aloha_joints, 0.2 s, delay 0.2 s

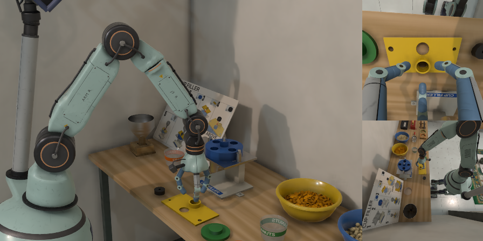R joints 16 18 118 6 34 -89, 379 -117 817, 0 0 -100, 37 93 0, 57, tips 0 -37 146, 32 18 147, -32 18 147. Torso joints 181. Base. Camera -334 -1313 1584, 46 82 -34, 87 -49 -1
[0.284, 0.318, 2.061, 0.097, 0.590, -1.550, 0.40, 0.000, -0.037, 0.146, 0.032, 0.018, 0.147, -0.032, 0.018, 0.147, 0.181, 0.000, 0.000, 0.000]

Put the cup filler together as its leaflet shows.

[0.275, 0.375, 2.062, 0.103, 0.531, -1.549, 0.41, 0.000, -0.037, 0.147, 0.033, 0.019, 0.146, -0.032, 0.019, 0.147, 0.181, 0.000, 0.000, 0.000]
